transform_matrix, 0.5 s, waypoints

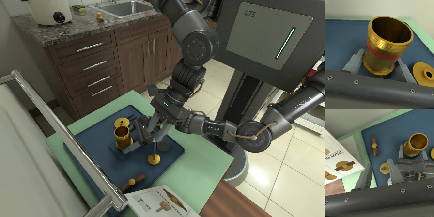R 566 -53 182, 56 -3 -83, -9 -100 -2, 36. L 616 -182 31, 83 -33 -45, -37 -93 0, 67. Base. Camera 767 173 590, -51 -50 -70, -73 68 4
right matrix: 0.821 -0.087 0.564 0.566 -0.084 -0.996 -0.032 -0.053 0.565 -0.022 -0.825 0.182; gripper: 0.036
left matrix: 0.417 -0.373 0.829 0.616 -0.169 -0.928 -0.332 -0.182 0.893 -0.002 -0.450 0.031; gripper: 0.067
base: 0.000 0.000 0.000

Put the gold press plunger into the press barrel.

right matrix: 0.814 -0.053 0.578 0.565 -0.044 -0.999 -0.031 -0.052 0.579 0.000 -0.816 0.175
left matrix: 0.418 -0.372 0.828 0.616 -0.167 -0.928 -0.333 -0.182 0.893 0.000 -0.451 0.031; gripper: 0.055
